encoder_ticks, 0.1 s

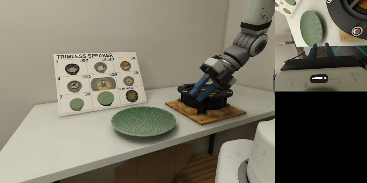R joints 79 20 135 51 53 -70, 259 -285 119, 57 32 -76, -56 -52 -64, 28. Torso joints 495. Camera 174 239 276, 51 -82 -27, -85 -52 -2
2942,2277,3581,2628,2653,1252,28,495

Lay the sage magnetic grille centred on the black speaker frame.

2936,2365,3648,2840,2676,1147,29,495
